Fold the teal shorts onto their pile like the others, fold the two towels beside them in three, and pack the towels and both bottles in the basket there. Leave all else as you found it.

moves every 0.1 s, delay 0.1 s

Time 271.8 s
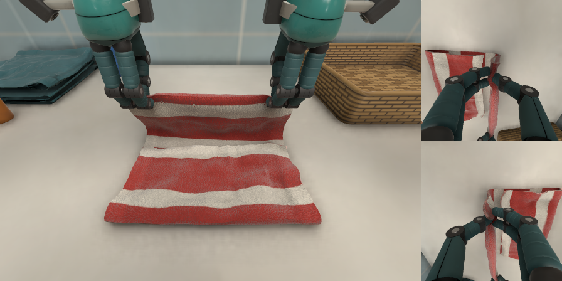C542 R525533311500599517501517401000t500494643i512508645m488508644e596466281 L472533311500599517499483599000t500508643i512492644m488490645e401467279 E500542

R501504483503500500500 L500505481503500500500
R501506483503500500500 L499507481503500500500
R500507483503500500500 L499508482503500500500
R500508483503500500500 L499509483504500500500
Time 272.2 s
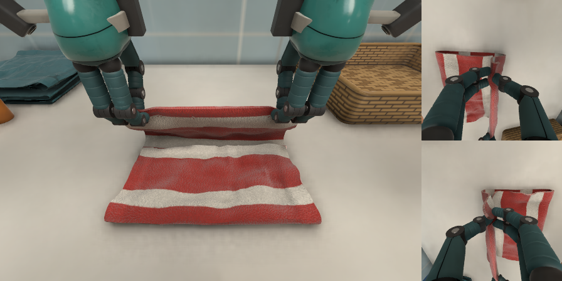C542 R525534303500598522501522402000t500494643i512508645m488508644e598467280 L472535303500598522499478598000t500508643i512492644m488490645e399469278 E500542

R500509484504500500500 L499510483504500500500
R500509485504500500500 L499510484503500501500
R500509485503500500500 L500510485503500501500
R500510486502500500500 L500511485503500500500m500516493
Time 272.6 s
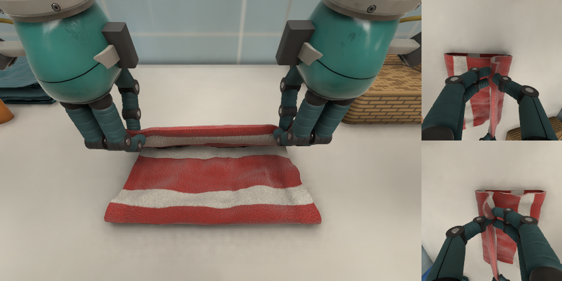C542 R525538296499596527501527404000t500494643i512508645m488508644e599470279 L472539296500596528499472596000t500508643i512492644m488490645e399473277 E500542

R500512487502500500500 L499512485502500500500
R500512487503500500500 L499513486502500500500
R501513487503500500500 L500515487503500500500
R501514488502500500500 L500515488503500500500
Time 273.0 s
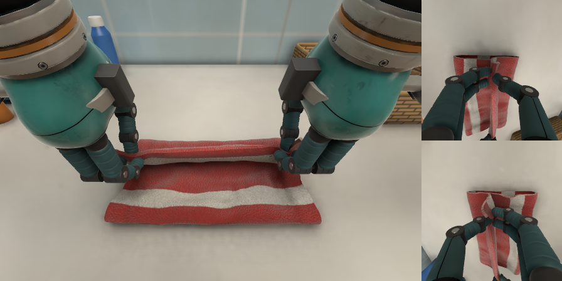C542 R525542291499595530501530405000t500494643i512508645m488508644e599474279 L472543290500595531499469595000t500508643i512492644m488490645e399476276 E500542

R500512491502500500500 L499512490
R500508494 L499509494501500500500
R500504497 L500505497
hold
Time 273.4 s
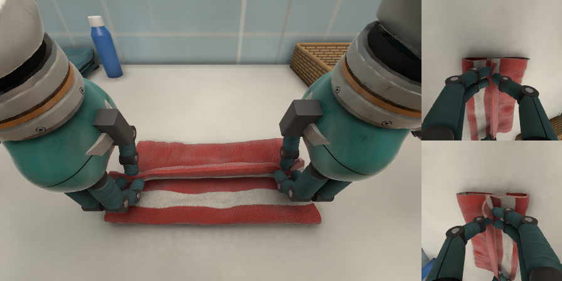C542 R525547287499594533500533406000t500494643i512508645m488508644e598478279 L472549286500594534499466594000t500508643i512492644m488490645e399482275 E500542

hold
hold
R501502498497500499500 L499502499497500501500e500495501
R501504495493500499500 L499503498493500501500e500494501
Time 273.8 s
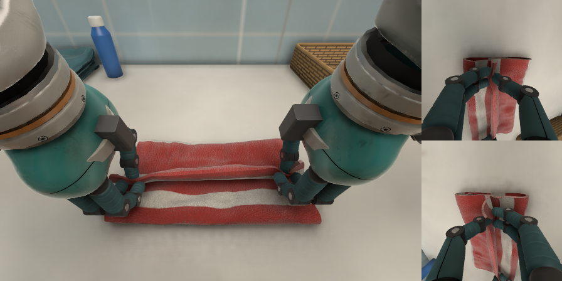C542 R525548287500595532501532405000t500494643i512508645m488508644e598479279 L472549285500595532499468595000t500508643i512492644m488490645e400481276 E500542

R501504495492500500500 L499504498491500500500
R501505495492500500500 L499504498491500500500
R501503497495500500500 L499502499494500500500
hold
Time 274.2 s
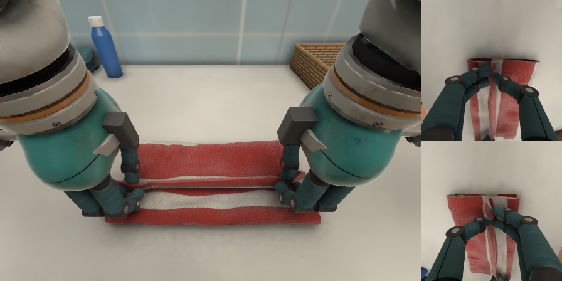C542 R525550285500598522501522402000t500494643i512508645m488508644e598478278 L472551285500598522499478598000t500508643i512492644m488490645e399480276 E500542

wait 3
Lt500483491i500513494m500515494
Rt500514493i500489496m500490496 Lt500489495i500509497m500510497
Rt500500499i500500499m500501500 Lt500491496i500507498m500508497
Rt500490502i500508502m500508502 Lt500495498i500503499m500505498
Rt500488503i500509502m500509502 Lt500503500i500497500m500498500
Rt500488503i500509502m500509502 Lt500509502i500492501m500494501
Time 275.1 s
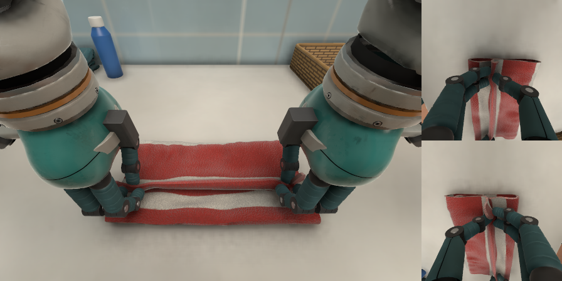C542 R526550285500598521501521402006t500489644i512512646m488512646e598478278 L472551284500598521499479598001t500509643i512491645m488490645e399480276 E500542

Rt500494501i500504501m500504501 Lt500510502i500492501m500493501
Rt500499500i500501500m500501500 Li500494502m500495501
Rt500497500i500504500m500503500 Lt500506501i500495501m500495501
Rt500497500m500504500 Lt500505500i500495500m500495500
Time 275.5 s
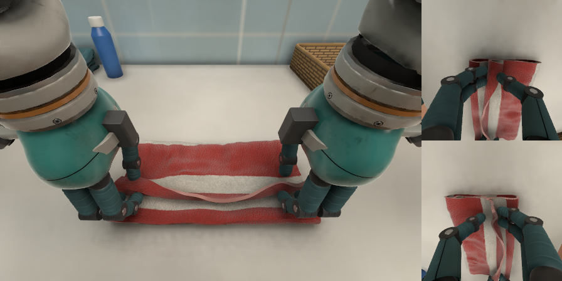C542 R526550285500598521501521402020t500481646i512517647m488518647e598478278 L472551284500598521499479598017t500518645i512484646m488484646e399480275 E500542

Li500496500m500496500
hold
Rt500497500i500503500m500503500 Lt500504500i500496500m500496500
Rt500495500i500505500m500504500 Lt500504500i500495500m500495500
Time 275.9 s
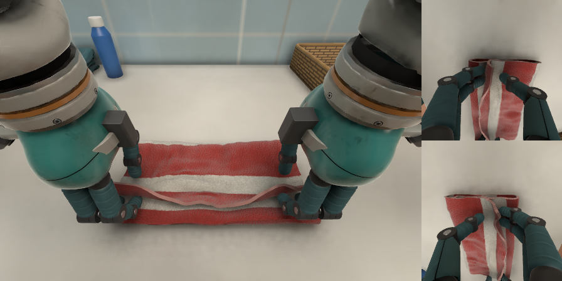C542 R526550285500598521501521402026t500478646i512521647m488521647e598478278 L472551284500598521499479598026t500522645i512479647m488479647e399480275 E500542

Rm500504500
Lt500502500
hold
hold
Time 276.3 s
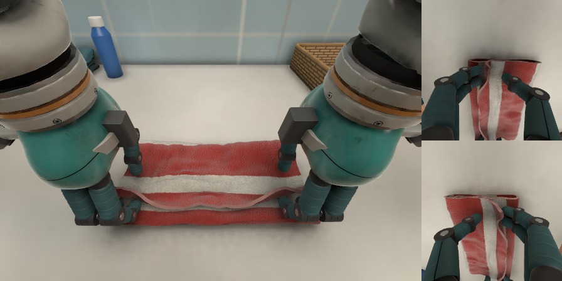C542 R526550285500598521501521402035t500473646i512526647m488526647e598478278 L472551284500598521499479598035t500527645i512475647m488475647e399480275 E500542

Rt500497500i500503500m500504500 Lt500504500i500496500m500496500
Rt500496500i500504500 Lt500505500i500495500
Rm500504500 Lt500504500i500496500m500496500
hold
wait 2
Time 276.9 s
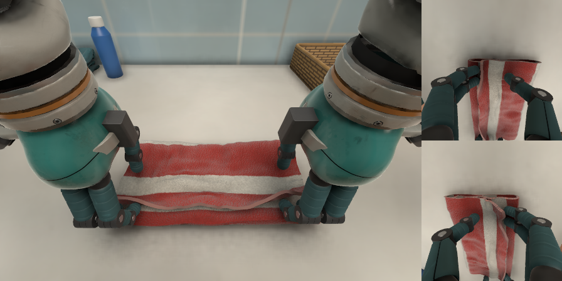C542 R526550285500598521501521402044t500469646i512530647m488530647e598478278 L472551284500598521499479598044t500531645i512470647m488470647e399480275 E500542

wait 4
R500498492497500500500 L500498493498500500500
R500496486493500500500 L500496487494500500500
R500491487491500500500 L499491488491500500500
R500485491490500500500 L499485492490500500500
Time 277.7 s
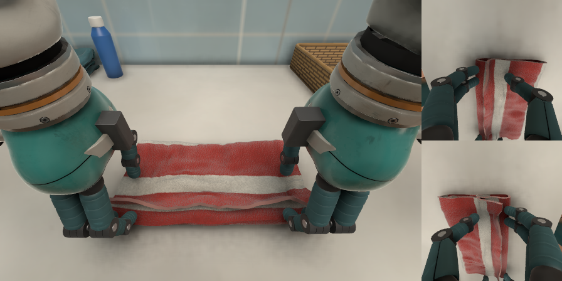C542 R526548281500599515501515401044t500469646i512530647m488530647e599478278 L472550281500599515500485599044t500531645i512470647m488470647e399480275 E500542

R502477496490500500500 L498477497491500500500
R503471499492500500500 L498471500492500500500
R503470501494500500500 L498471501494500500500
R503472502496500500500 L497473501496500500500e497479501
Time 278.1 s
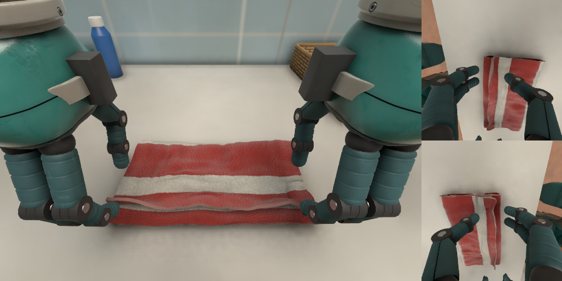C542 R527536279500600501501501400044t500469646i512530647m488530647e601469278 L471538279500600502500498600044t500531645i512470647m488470647e397472276 E500542

R504474504 L496474503
R504475505 L496474505
R504475508 L496474507
R505475510 L496475510
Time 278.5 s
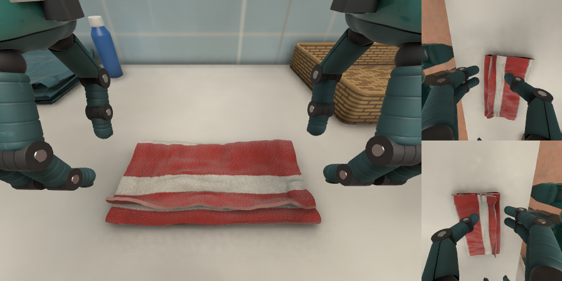C542 R528526280500600500501500400044t500469646i512530647m488530647e602464278 L469527281500600500500500600044t500531645i512470647m488470647e396465276 E500542

R506476512 L495476512
R506476515 L495476514
R506477517 L495476516
R507477518 L495476517
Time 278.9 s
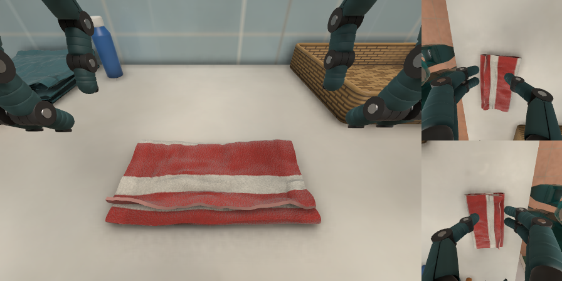C542 R531516286500600500501500400044t500469646i512530647m488530647e604457276 L467517286500600500500500600044t500531645i512470647m488470647e394459274 E500542

R508478520e502485496 L494477519500499500500
R508478522500501500500 L493478521
R508479523 L493478522
R508481523 L494479522
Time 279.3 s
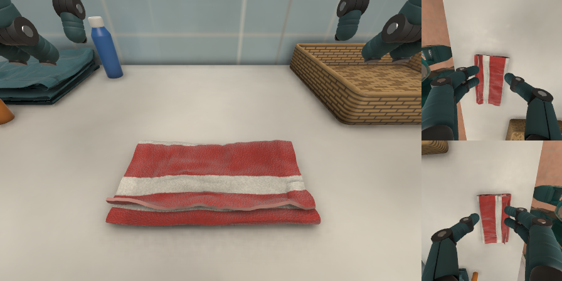C542 R534505297500600500501500400044t500469646i512530647m488530647e605451275 L464506296500600500499500600044t500531645i512470647m488470647e394453273 E500542

R507485520 L495483520
R505490515 L496488515
R502495508 L498494508
R501498503
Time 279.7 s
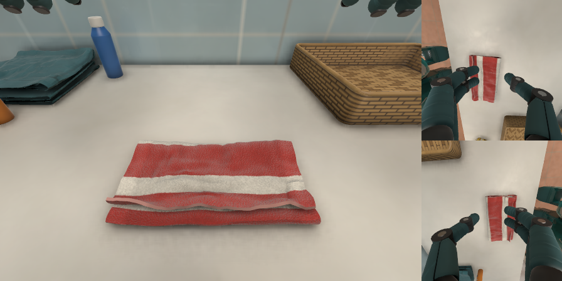C542 R536500303500600500501500400044t500469646i512530647m488530647e605449275 L462500303500600500499500600044t500531645i512470647m488470647e394450273 E500542

hold
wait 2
B500499500
B500497500
B499495500
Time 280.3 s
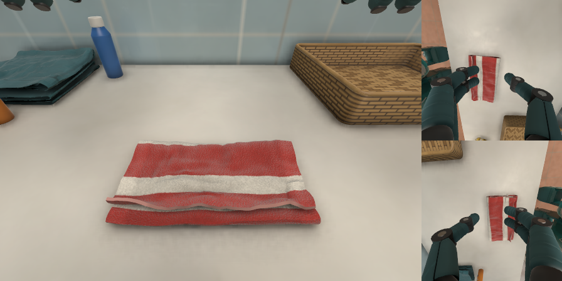C542 R537500303500600500501500400044t500469646i512530647m488530647e605449275 L462500303500600500499500600044t500531645i512470647m488470647e394450274 E500542

B499493500
B499491500
B499489500
R500500500 B499487500
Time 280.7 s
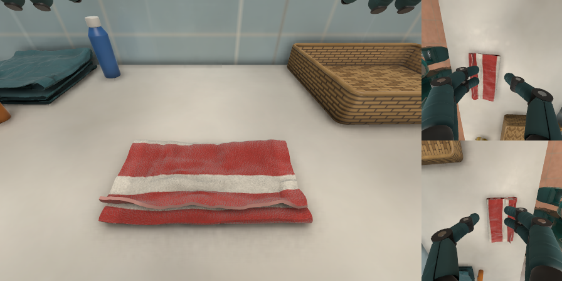C542 R537500303500600500501500400044t500469646i512530647m488530647e605449275 L462500303500600500499500600044t500531645i512470647m488470647e395450274 E500542

B498486500
B498484500
B498482500
B498480500
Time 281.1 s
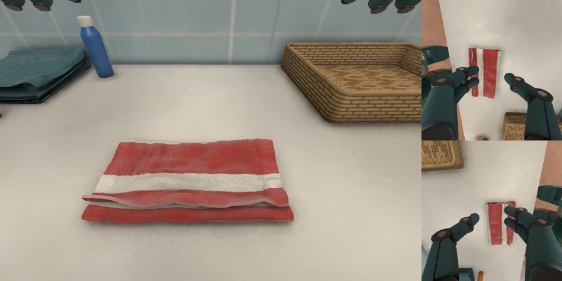C541 R537500303500600500501500400044t500469646i512530647m488530647e606449275 L462500303500600500499500600044t500531645i512470647m488470647e396450274 E500542

B498478500
B498476500
B497475500
B497473500
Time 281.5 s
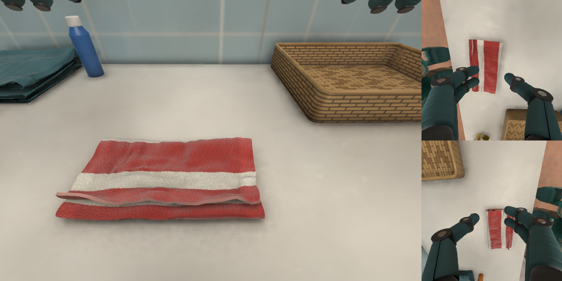C542 R537500303500600500501500400044t500469646i512530647m488530647e605449275 L462500303500600500499500600044t500531645i512470647m488470647e394450274 E500542

B497472500
B497470500
B497469500
B497468500
